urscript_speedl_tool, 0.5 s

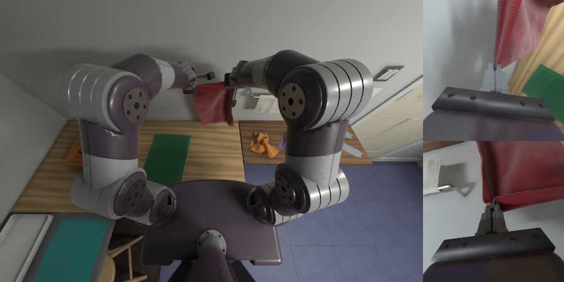R 99 436 556, 0 70 71, -100 0 1, 7. L -88 442 555, 0 71 70, 0 70 -71, 4. Base. Head 0 60. Camera 1654, 0 87 50, 100 0 0

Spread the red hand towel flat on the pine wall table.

speedl(in_tool([0.000, 0.000, 0.000, 0.00, 0.00, 0.00]), a=5) # right
rq_move(241) # right
speedl(in_tool([0.000, 0.000, 0.000, 0.00, 0.00, 0.00]), a=5) # left
rq_move(255) # left
set_base([0.000, 0.000, 0.000])
set_head([0.00, 0.00])
